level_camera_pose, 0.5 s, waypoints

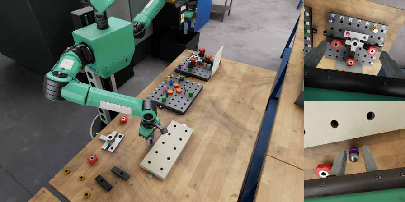R -38 790 581, 0 100 0, -56 0 -83, 33. L 232 538 1306, -1 100 0, 51 0 86, 110. Base. Camera 824, -3 67 74, 100 4 0
R491698395500600500444500417033 L558634576499600500551500586110 B500500500

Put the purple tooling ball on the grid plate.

R491698395500600500444500417000 L558634577
